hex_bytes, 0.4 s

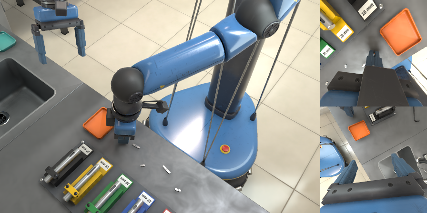R -248 578 575, 1 89 -45, -81 -26 -52, 94. L -90 721 408, -14 99 -1, -3 0 100, 4. Camera 738, 1 82 58, 100 -1 0

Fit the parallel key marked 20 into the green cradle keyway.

8008008008008008000008327996D288988B775FF1
